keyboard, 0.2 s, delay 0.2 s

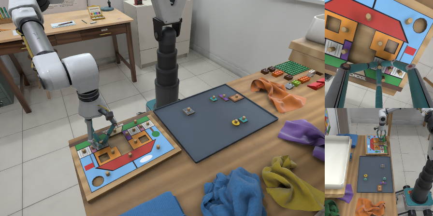R -226 534 455, -3 100 -1, -92 -3 -40, 11, tips 0 -10 199, 11 7 199, -11 7 199. Base. Camera 1288, -1 64 77, 100 1 0

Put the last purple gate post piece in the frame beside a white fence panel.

> d26 r9 w14 z10 thumb 0 -1 1
